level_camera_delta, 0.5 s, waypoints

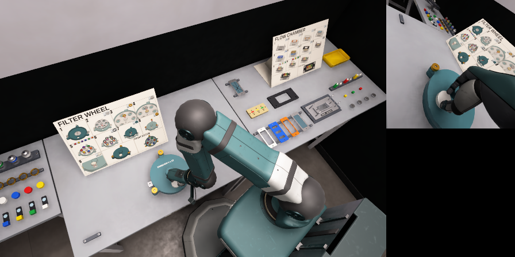R 13 1029 282, 0 100 0, -89 0 46, 10, tips 15 28 125, 15 63 125, 6 44 75. Base. Camera 1943, 8 88 47, 100 -9 0

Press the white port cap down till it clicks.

R500498500500498499513t501486501i499518501m500500500 B500500500
